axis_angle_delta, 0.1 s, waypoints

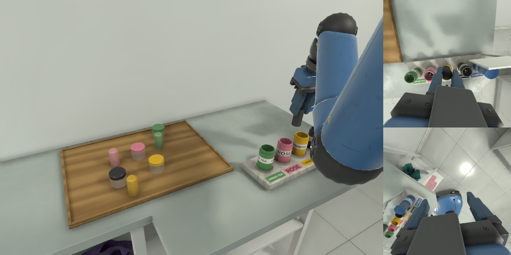R 637 -213 205, 0 0 -100, -17 -99 0, 94. L 556 136 164, 22 7 -97, 30 -95 0, 25. Base. Camera -103 397 475, 86 6 -51, 8 -100 1

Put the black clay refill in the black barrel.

right position: 0.0 0.0 0.0; rotation: 0.00 -0.02 1.00 0.7
left position: 1.1 -4.4 0.8; rotation: 0.04 -0.68 -0.73 1.0; gripper: 2.3
base: 0.0 -0.1 0.0
